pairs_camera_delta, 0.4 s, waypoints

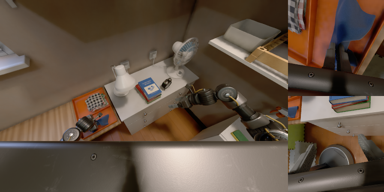R 209 48 671, -60 21 77, 65 -43 62, 90. L -394 209 773, -21 19 96, 48 87 -7, 6. Base. Head 0 58. Camera 844, 0 -53 -85

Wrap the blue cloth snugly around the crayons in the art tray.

R: position x=+0 y=+0 z=+0 | L: position x=-13 y=-23 z=+3 rotation rx=-6.8 ry=+3.3 rz=-2.0 grip=-1 | base forward=+0 left=+0 turn_left=+0.0
